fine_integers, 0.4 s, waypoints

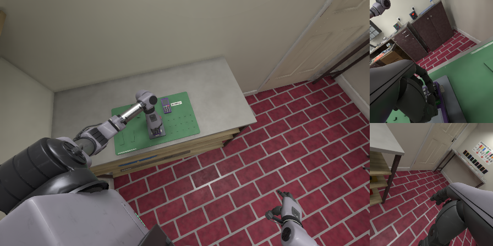R 428 -319 131, 0 0 -100, 100 0 0, 96, tips 15 -12 123, 26 105 124, 5 106 125, -16 106 122, -40 102 103. L 287 396 41, -5 2 -100, 36 93 0, 0, tips 15 -38 108, 22 -55 109, 5 -44 65, -12 -42 58, -27 -39 52. Base. Head 45 68. Camera 201 40 889, 27 27 -92, 70 -71 0
42811,-31910,13076,-22219,-22196,55,9600,1503,-1200,12308,2592,10546,12443,500,10622,12529,-1610,10621,12173,-3973,10204,10318,28674,39571,4115,-5621,-30406,-156,0,1544,-3760,10820,2162,-5544,10948,500,-4414,6484,-1166,-4205,5777,-2747,-3898,5243,0,0,0,7768,11806

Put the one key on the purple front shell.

42833,-31891,13081,-22217,-22195,46,9600,1500,-1193,12310,2591,10539,12445,500,10616,12531,-1610,10615,12175,-3972,10200,10320,28676,39601,3738,-5601,-30381,-210,0,1637,-4123,10635,2165,-5250,10789,500,-4422,6486,-1155,-4209,5769,-2716,-3867,5266,9,-10,2,7759,11807
